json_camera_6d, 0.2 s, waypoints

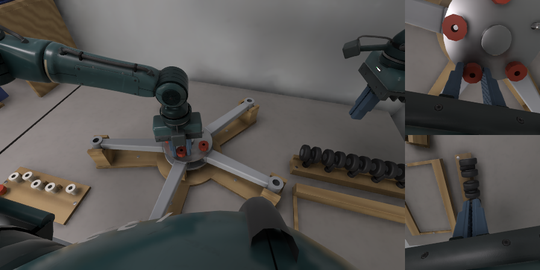R 361 -52 442, -2 67 74, 17 -73 66, 3. L -58 44 526, 0 66 75, 99 -9 8, 29. Base. Head 15 49. Camera 534, 0 -66 -76
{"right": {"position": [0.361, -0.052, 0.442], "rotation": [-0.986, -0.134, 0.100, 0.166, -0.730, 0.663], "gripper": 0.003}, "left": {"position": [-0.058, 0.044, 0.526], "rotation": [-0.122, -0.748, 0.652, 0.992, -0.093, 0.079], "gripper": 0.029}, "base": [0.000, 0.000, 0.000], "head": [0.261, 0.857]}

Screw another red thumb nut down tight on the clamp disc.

{"right": {"position": [0.361, -0.053, 0.441], "rotation": [-0.986, -0.134, 0.100, 0.166, -0.730, 0.662], "gripper": 0.006}, "left": {"position": [-0.058, 0.043, 0.527], "rotation": [0.398, -0.691, 0.603, 0.917, 0.300, -0.262], "gripper": 0.017}, "base": [0.000, 0.000, 0.000], "head": [0.260, 0.857]}
